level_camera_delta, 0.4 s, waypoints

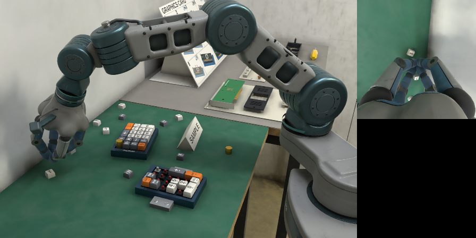R -279 478 753, -36 92 14, -35 -28 90, 1, tips 0 -9 159, 11 0 159, 0 10 158, -12 0 159. Base. Camera 530, 1 46 89, 100 -1 0

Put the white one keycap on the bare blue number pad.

R490514488500500500499t500506497i491500496m500493496r508500496 B500500500
